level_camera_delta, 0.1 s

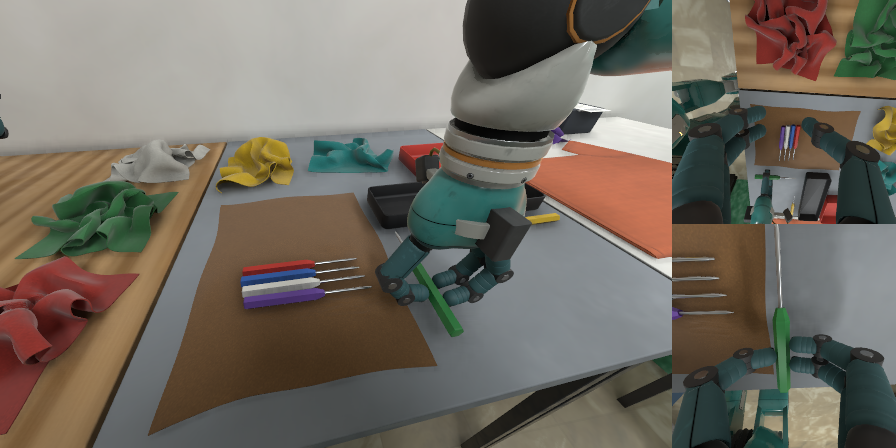R 103 221 157, 0 100 -1, 98 0 20, 12, tips 0 -16 129, 12 13 130, -12 13 130. L -222 38 134, 0 100 -1, -21 1 98, 39, tips 0 29 145, 12 -28 146, -12 -28 146. Base. Head -12 38. Camera 248, 0 61 79, 100 0 0

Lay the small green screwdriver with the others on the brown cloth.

R494492501500508500488t500503499i500498499m500498499 L500500500500500500501t500500500i500500500m500500500 B500500500
